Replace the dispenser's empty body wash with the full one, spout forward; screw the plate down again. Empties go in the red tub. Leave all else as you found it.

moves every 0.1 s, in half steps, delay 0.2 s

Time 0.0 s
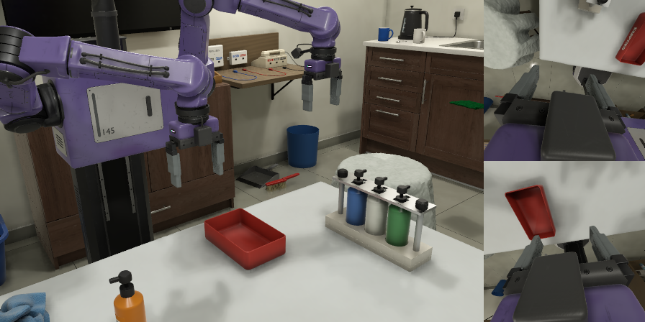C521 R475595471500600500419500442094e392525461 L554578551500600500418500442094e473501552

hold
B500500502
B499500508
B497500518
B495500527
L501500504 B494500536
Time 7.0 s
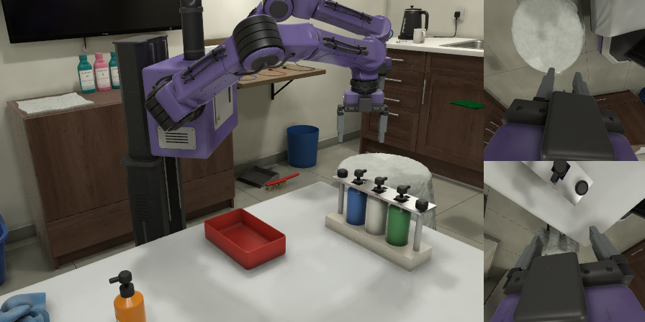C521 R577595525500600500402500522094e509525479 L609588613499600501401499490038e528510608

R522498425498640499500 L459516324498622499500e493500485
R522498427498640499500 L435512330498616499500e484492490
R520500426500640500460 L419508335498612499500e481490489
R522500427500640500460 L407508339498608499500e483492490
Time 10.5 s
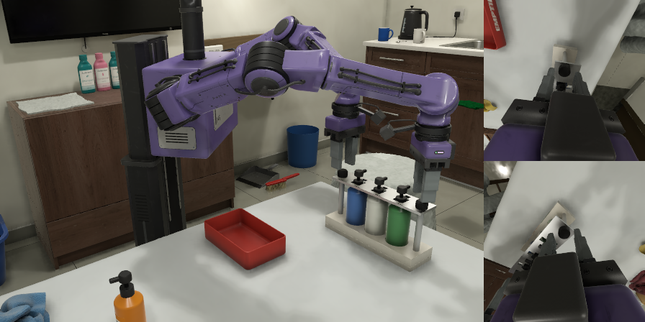C521 R596608465500600500497500400038e514538474 L563607511500600500584500554038e537533589

L500526500500532500500e524534511
R500506500500494500500 L500518500500524500462e517526506
R500506500500484500500 L500512500500514500500
R500506500500464500500 L502506501500500500500
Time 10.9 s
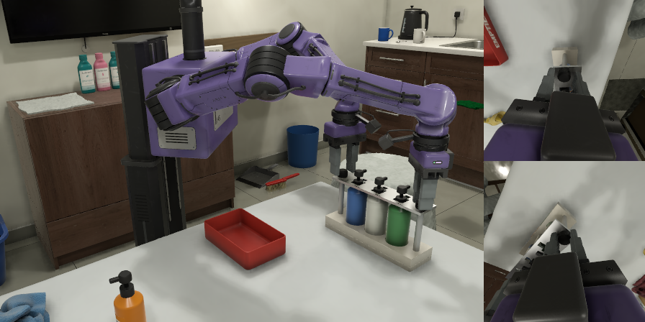C521 R596612465500600500497500400025e514540474 L563611512500600500593500536038e540537590

R500506500500442500500 L500504500500486500500
R500506500500416500500 L500504500500466500500
R501506498499392502500 L500504500500444500500
R501506498497372501500 L500504500500418500500
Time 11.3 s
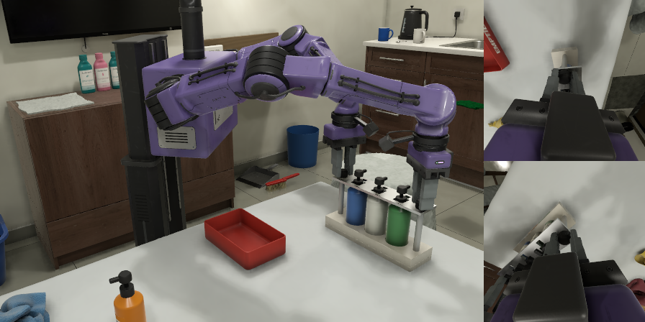C521 R596612465501600500512500401025e514540473 L563612512500600500595500533024e541539591

R501506498498362499500 L500504500499390502500
R501506498498358499500 L500504500501372503500e481482489
R501506498498358499500 L502504501501362503500e486488491
R501506498498358499500 L502504501501358503500e493496495
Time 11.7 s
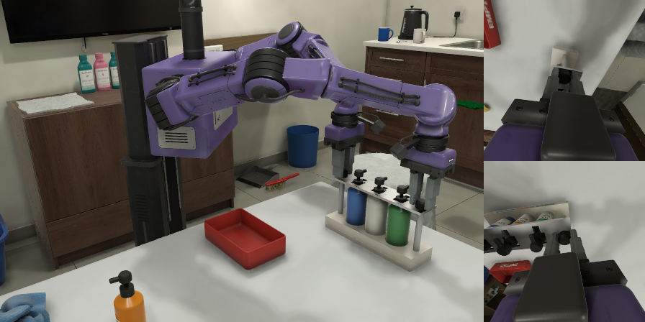C521 R596612465500600500570500429025e514541472 L563612512500600499575500566024e539536590

R501506498498358499500 L502504501501356503500e497500497
R501506496498356499500 L502504501501356503500e500502500
R503506497498356499500 L502504501501356503500e500502500
R503506497498356499500 L502504501502356501500e502504501
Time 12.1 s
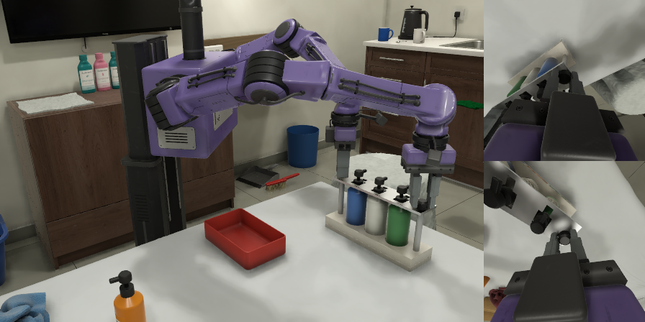C521 R596612465500600501600500500025e514542472 L562612512500600499507501600024e537534588

R503506497498358499500 L502504501501356503500e502502501
R503506497498358499500 L501504503501356503500e502502501
R503506497500358500500 L501504503501356503500e500500500
R503506497500356500500 L501504503501356503500e500500500
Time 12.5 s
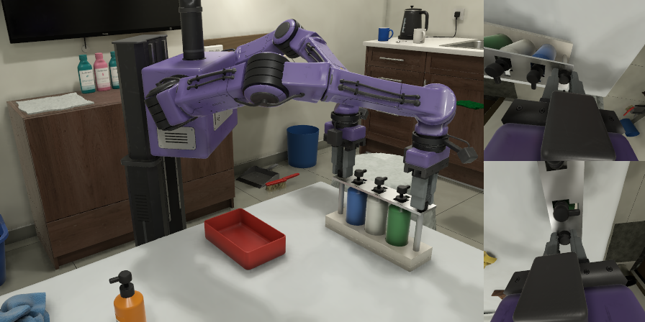C521 R595612465500600500569500572025e513543471 L563612511500600499433501574024e537535588

R503506499500356500500 L501504503501358503500e500502500
R503506499500356500500 L499504502501358503500e500502500
R503506499500358500500 L499504502501358503500e500502500
R504506499500358500500 L499504502501356504500e500500500
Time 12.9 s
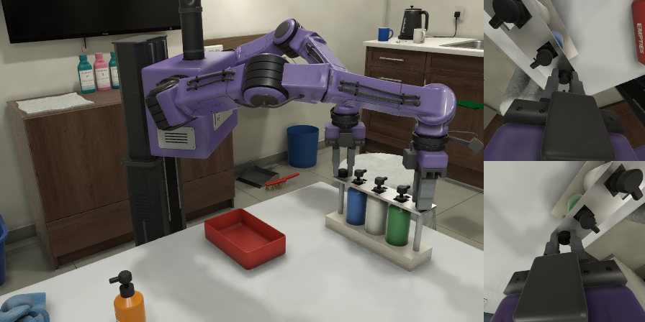C521 R595612465500600500497500600025e513543470 L563612511501600499400501504024e537534588

R504506499500358500500 L499504502501356504500e502502501
R504506501500356500500 L499504502499356504500e498498499
R504506501500356500500 L499504502499356504500e498498499
R502506501500356500500 L499504502499356504500e499498502
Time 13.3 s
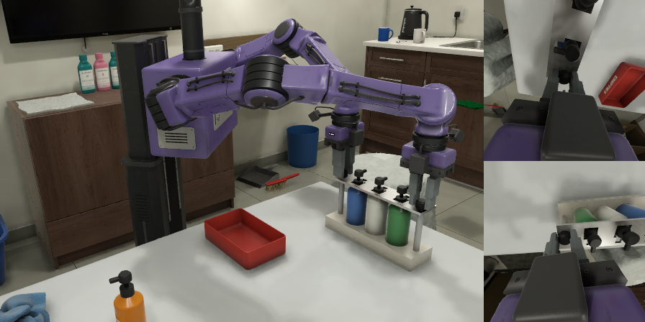C521 R595612465500600500426500568025e513544470 L563612511501600500428501431024e537534588

R502506501500356500500 L499504502499356504500e503500503
R502506501500370500500 L497504501499356502500e502500501
R502506501500390500500 L499504502499356502500e502500501
R502506501500422500500 L499504502499368502500
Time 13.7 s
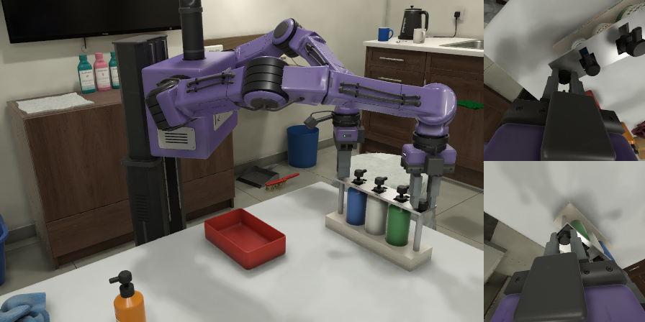C521 R596612465500600500400500494025e513544470 L563612512501600500499500400024e537534588

L500504500499390502500e493494495
R502506501500480500500 L500504500499422502500
hold
L500504500499480502500
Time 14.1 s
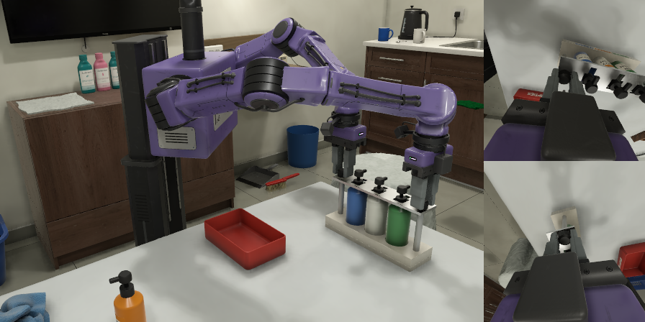C521 R596612465500600500416500446025e513544469 L563612512500600500567500426024e536533588

hold
hold
hold
R502502501 L502500501500500500500 B500500500
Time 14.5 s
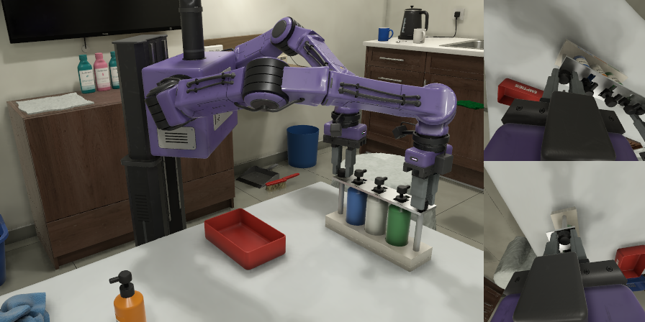C521 R596612465500600500417500444025e513544469 L563612512500600500580500440024e535533587

hold
hold
hold
R502500501
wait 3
R502502501500504500510 L500500500500504500510
R502504501500522500500 L500502500500520500500
R499506502500548500500 L498504499500546500500
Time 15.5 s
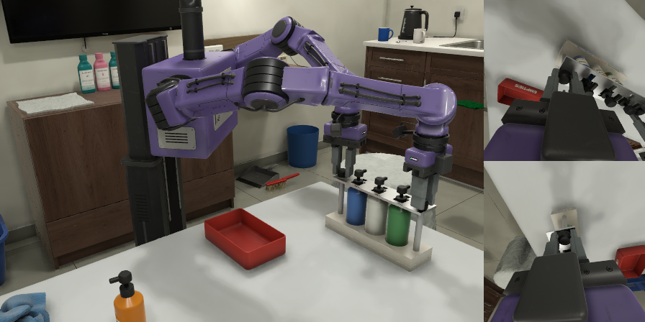C521 R596612465500600500417500444025e513544469 L563612512500600500580500440024e535533587

R499504502500584500500 L498504499500584500500
R498502499500614500500 L497502501500614500500e526524516
R500500500500632500500 L499500502500634500500
R500500500500642500500 L501500503500640500500
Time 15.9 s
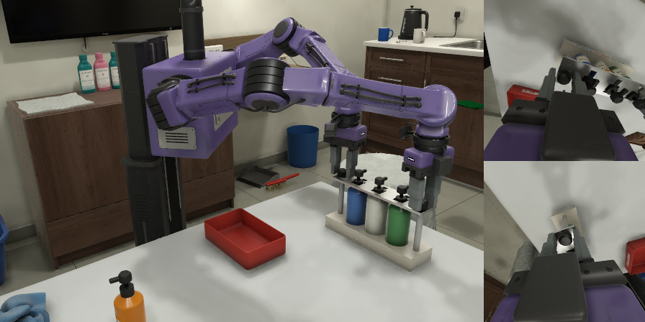C521 R596613465500600500407500464035e513544469 L563612512500600500565500424034e536534588

R500500500500644500500 L500500500498642499500e528534516
R500500500500644500500 L500500500498644499500
R500500500501644498500 L500500500498644499500e526540516
R499500502500644500500 L500500500501644498500
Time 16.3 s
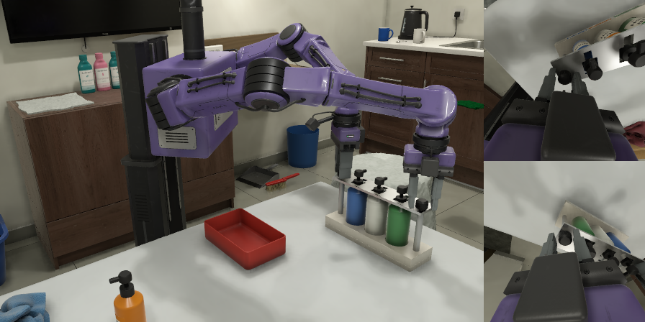C521 R596613465500600500408500539035e513544470 L563612512500600500494500400034e541538591

R500500500500646500500 L500500500501644498500e519540507
R500500500500646500500 L500500500501644498500
R500500500500644500500 L500500500498644499500
R499500502500644500500 L500500500498644499500e516538510
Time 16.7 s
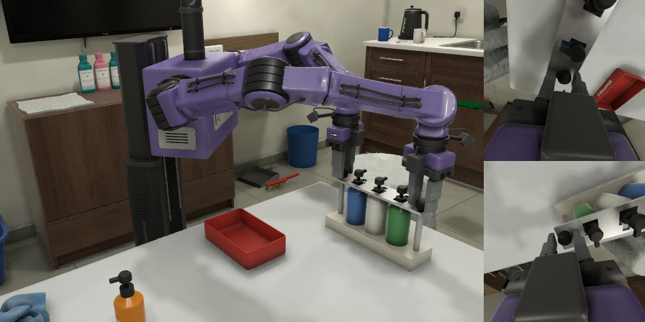C521 R596613465500600500465500594035e513544470 L563612512500600500423500436034e545544593

R499498502500644500500 L499500502498644499500
R500498500500644500500e502490507 L499502502500644500500e509542505
R500500500500644500500 L500502500501644498500
R500500500500646500500 L500500500501644498500e506542500
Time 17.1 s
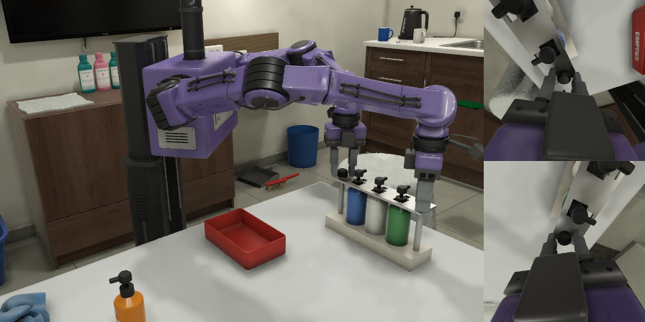C521 R596613465500600500545500590035e513544470 L563612512500600499401500513034e547550594

R500500500500646500500 L500500500498644499500
R500498500500646500500 L500500500498644499500
R500500500500644500500 L500500500498644499500e504540501
R500500500500644500500 L500500500499646497500
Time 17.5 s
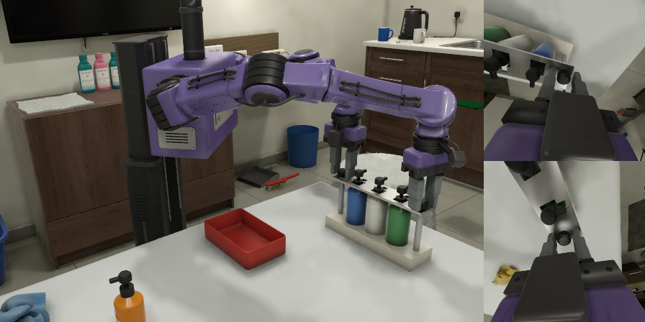C521 R596613465500600500598500518035e513542471 L563612512500600500450500587034e549558595

R499500502500644500500e501498503 L500500500498646499500e501540498
R499500502500644500500 L500500500501644498500
R498500499500644500500 L500500500500644500500e495534496
R498500499500642500500e501492509 L500500500499640497500
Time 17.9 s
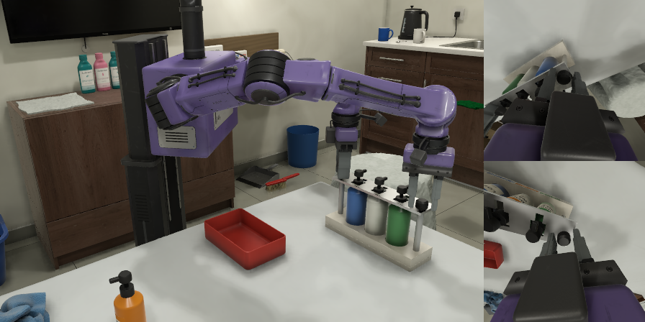C521 R596613465500600500586500450035e514541472 L563612512500600499520501598034e549563595

R498500499502622501500 L497500501498622499500
R499498502502596501465 L497500501498596499466e498526495
R500498500500562500500 L499500502500562500500
R500500500500530500500 L500500500500530500500
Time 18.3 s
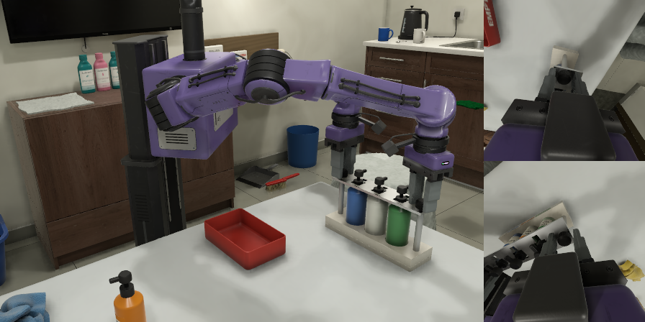C521 R596613465500600500525500403035e514541473 L563612512500600500583500555034e548568594

R500498500500492500500 L500500500500492500500
R500498500500456500500 L500500500500456500500
R500498500500416500500 L500500500500416500500e504482501
R500498500500386500500 L500500500502384501500
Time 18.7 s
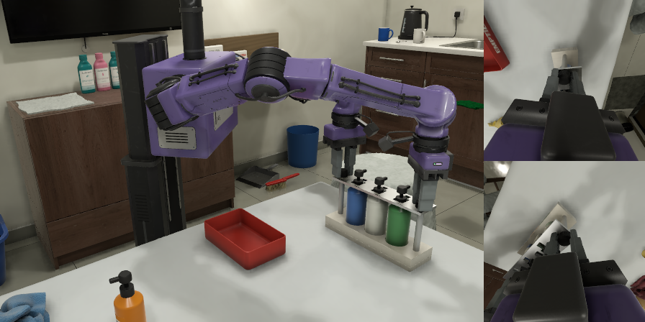C521 R596613465500600500500500400024e514540473 L563612512500600500594500533025e548570594

R500498500498366499500 L500500500502366501500e502472501
R500498500498358499500 L500500500502358501500
R500498500500356500500 L500500500502356501500
R501498498500356500500 L500500500502354501500e499464504
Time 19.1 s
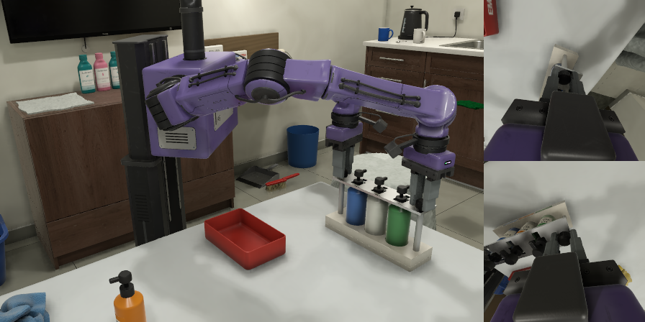C521 R596613465500600500553500415024e514541472 L563612512500600500563500578025e549566594

R501498498501354498500 L502500501502354501500
R503498499501354498500 L501500503502356501500e497468501
R503498499501354498500 L501500503502356501500
R503498499499356497500 L501500503502356501500e494464498
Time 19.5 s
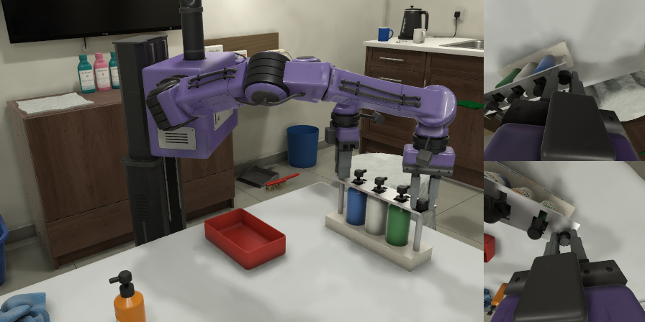C521 R596613465500600500598500481024e514542471 L562612511500600499486501599025e549560595

R503498499499356497500 L501500503501354503500
R503498499499354497500 L501500503501354503500e492466497
R503498499501354498500 L499500502501354503500
R503498499500354500500 L499500504501356503500e489464494
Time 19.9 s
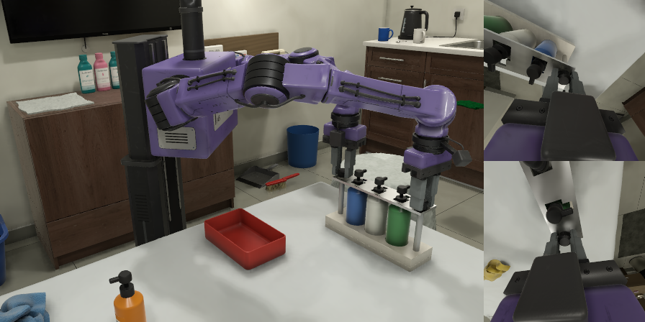C521 R596613465500600500581500559024e513543471 L563612511500600499418501557025e548554594

R503498499500356500500 L499500504501356503500
R503498499501356498500 L499500504501356503500e486466491
R503498499501354498500 L499500504501354503500
R503498499501354498500 L499500504501354503500e483468490
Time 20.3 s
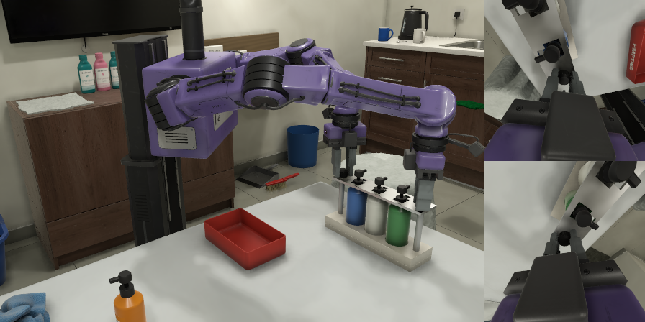C521 R595613465500600500512500599024e513544470 L563612511501600499402501479025e546547594

R502498501501354498500 L497500503501354504500
R502498501500354500500 L497500503501356504500
R502498501500354500500 L497500501501356504500e478470486
R502498501500354500500 L497500501501356503500
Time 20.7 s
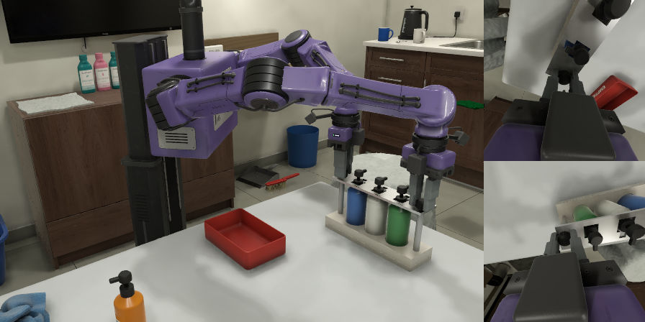C521 R596613465500600500428500570024e513544469 L563612511501600499458500409025e542540591

R502498501500356500500 L497500501501356503500
R502498501500360500500 L497500501501358503500e472472484
R502498501500378500500 L497500501500378500500
R502498501500402500500 L497500501502404501500
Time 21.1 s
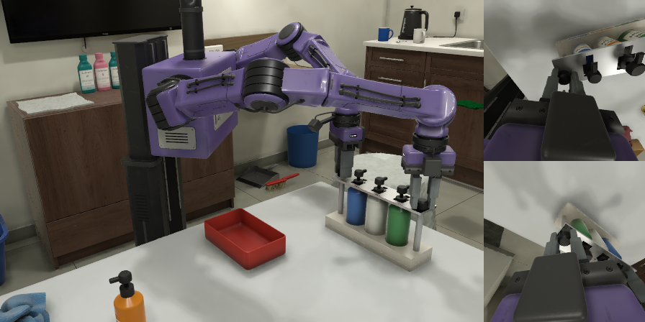C521 R596613465500600500400500505024e513545469 L563612512500600500528500404025e539536590

R502498501500438500500 L497500501502440501500
hold
hold
hold
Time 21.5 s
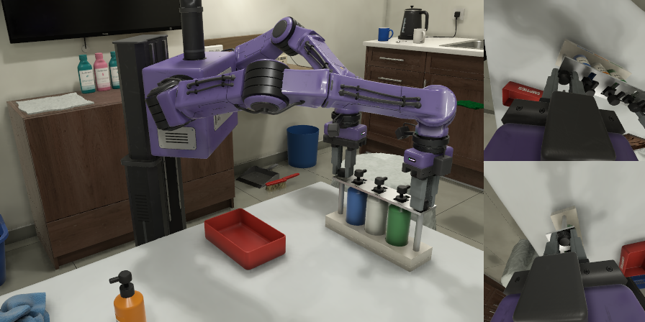C521 R596613465500600500415500448024e513545469 L563612512500600499578499437025e535532587

hold
R500500500
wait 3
R500500500500524500510 L498500499500524500510
R500500500500550500500 L498500499500550500500
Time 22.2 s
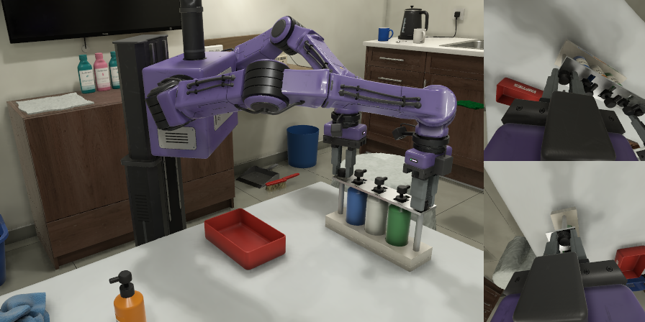C521 R596613465500600500418500443024e513545469 L563612512500600499581499441025e535532587

R502500501500586500500 L498500499500588500500
R500500500500614500500 L500500500500616500500e527526514
R500500500500634500500 L502500501500634500500
R500498500500642500500 L502500501500640500500
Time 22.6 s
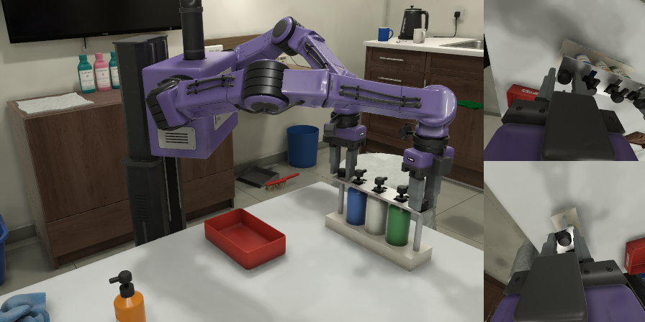C521 R596613465500600500407500463034e513545469 L562612512500600499565499424035e536533588

R500498500500644500500 L502500501501644498500e528536516
R500498500500644500500 L500500500501644498500
R500500500500644500500 L499500502500644500500
R499500502500644500500 L499500502500644500500e523538513
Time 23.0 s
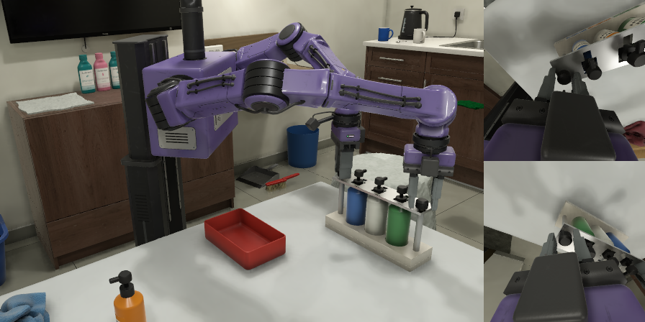C521 R596613465500600500408500539034e513545469 L563612512500600500494500400035e541538590

R499500502500646500500 L500500500498644499500
R499500502500646500500 L500500500498644499500
R500500500500646500500 L500500500498644499500e516538508
R500500500500644500500 L500500500501644498500
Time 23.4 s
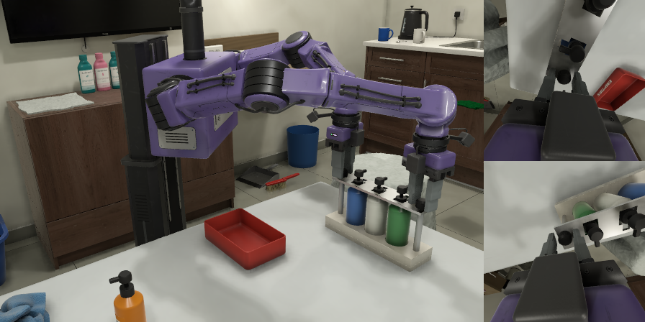C521 R596613465500600500465500594034e513545469 L563612512500600500423500436035e544544593

R500500500500644500500 L500500500501644498500e513542507
R500498500500644500500 L500500500499644497500
R500498500500644500500 L500500500498644499500
R500498500500644500500e502490507 L499500502498644499500e509538503
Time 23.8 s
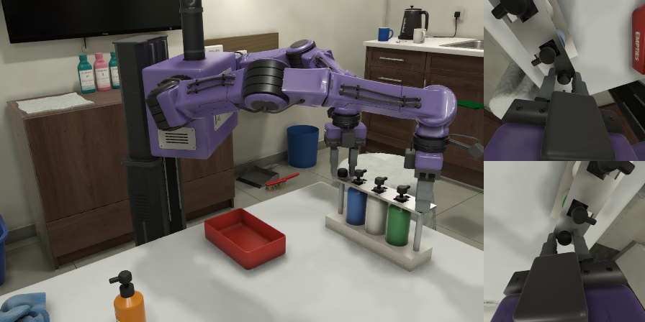C521 R596613465500600500545500589034e513545469 L563612512500600500401500513035e547550594

R500500500500644500500 L500500500500644500500
R500500500500646500500 L500500500501644498500e504540501
R499500502500646500500 L500500500499644497500
R499500502500646500500 L500500500498644499500e503538503
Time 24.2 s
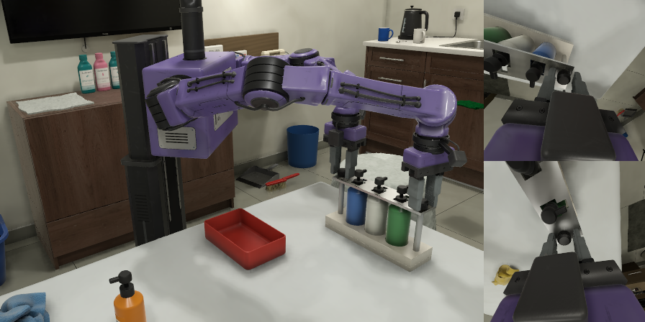C521 R596612465500600500596500529034e513544470 L563612512500600500442500581035e548556595

R499500502500644500500 L500500500498644499500
R500500500500644500500e499498502 L499500502500644500500e499538497
R500500500500644500500 L500500500500646500500
R498498499500640500500 L500500500498642499500e497540497
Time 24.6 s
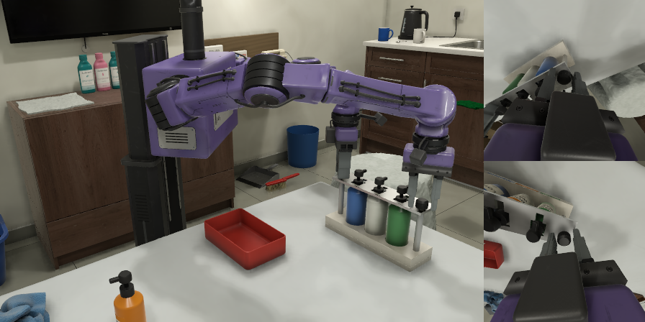C521 R596613465500600500586500449034e513543470 L563612512500600499519501598035e549562595

R500500500502622501500 L500500500498622499500
R500498500500596500466 L498500499498596499465
R500500500500562500500 L500500500501562498500
L500500500501530498500
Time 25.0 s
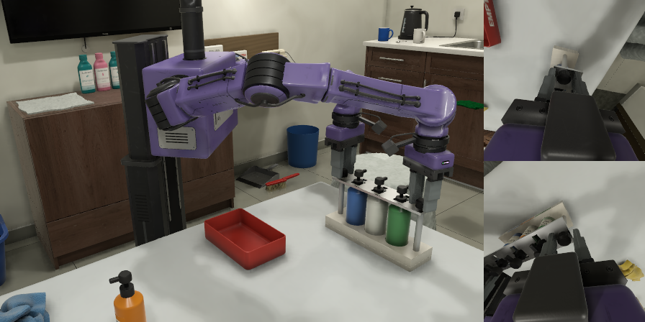C521 R596613465500600500525500403034e513542471 L563612512499600500583501555035e548568594

R500500500500492500500 L500500500500492500500
R500500500500456500500 L500500500500456500500e501496503
R500500500500416500500 L500500500500416500500
R500498500500386500500 L500500500500384500500e504476506
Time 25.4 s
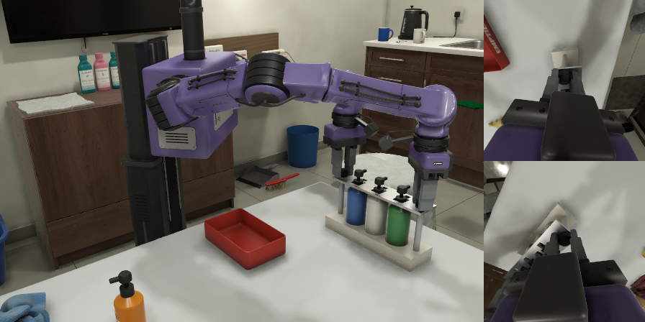C521 R596613465500600500500500400025e513543471 L563612512500600500594501533024e548569594

R500498500500366500500 L500500500502366501500
R501498498500358500500e499504497 L500500500502358501500e501468503
R501498498500356500500 L500500500502356501500
R501498498500356500500 L500500500502354501500e499468504
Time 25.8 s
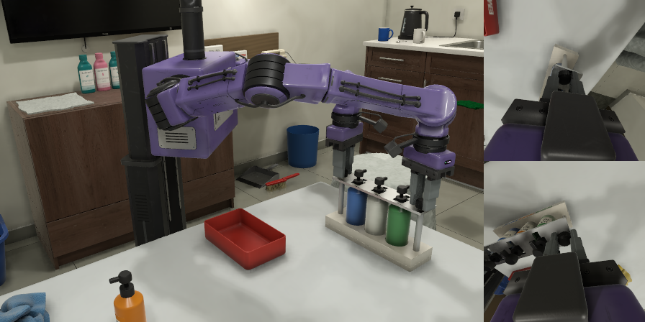C521 R596613465500600500553500415025e513543471 L563612512500600499563501578024e549565594

R501498498500354500500 L499500502502354501500
R501498498500354500500 L499500502501354503500e498466499
R501498498500354500500 L499500502501356503500
R501498496500356500500 L499500502501356503500e494464498
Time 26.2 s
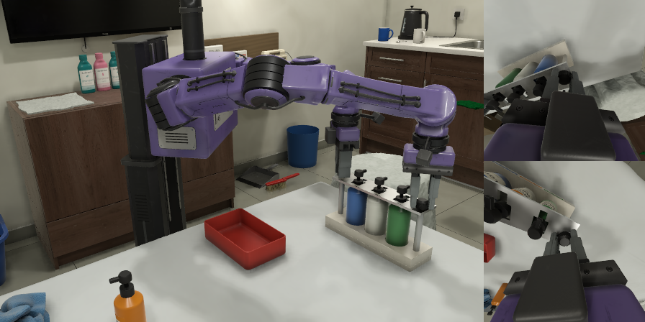C521 R596613465500600500598500480025e513544470 L563612511500600499486501599024e549560595

R501498496500356500500 L499500502501356503500
R501498496501354498500 L499500502501354503500e491464495
R503498497501354498500 L499500502503354503500
R503498497499354497500 L499500502503354503500e486466491
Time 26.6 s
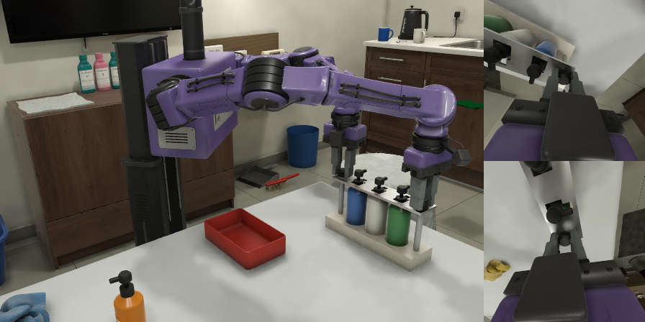C521 R596613465500600500581500558025e513544470 L563612511501600499418501557024e548553595

R503498499501356498500 L499500502501356503500
R503498499501354498500 L499500502501356503500e486466493
R503498499501354498500 L499500502501356503500
R503498499501354498500 L499500502501356503500e483470490
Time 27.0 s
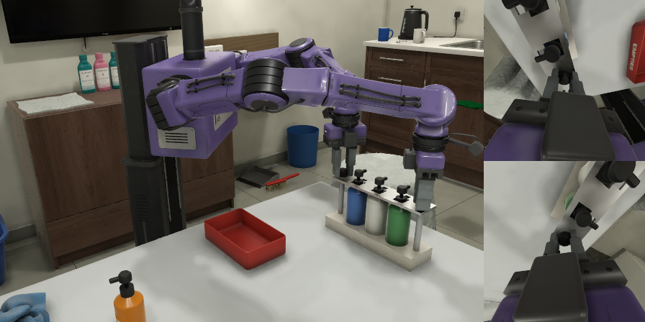C521 R595613465499600500502500600025e513545469 L563612511501600499405501469024e545545593

R503498499501356498500 L499500502501354503500
R503498499501356498500 L497500501499354502500
R502498501500354500500 L497500501499354502500e477466487
R502498501500354500500 L497500501500356500500
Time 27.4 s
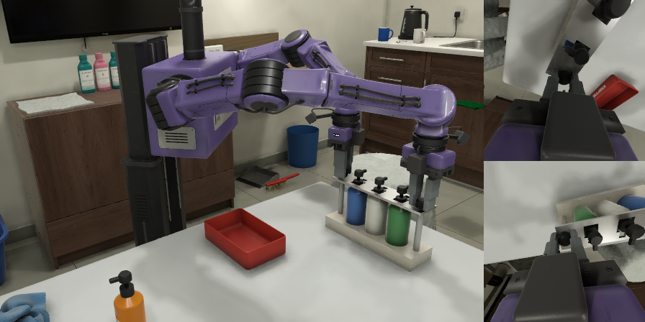C521 R595612465500600500436500577025e513545469 L563612511500600500449500414024e543541592

R502498501500354500500 L497500501499356502500
R502498501500358500500 L499500502500360500500e474472484
R502500501500378500500 L500500500500378500500
R502500501500404500500 L500500500500404500500e488490492
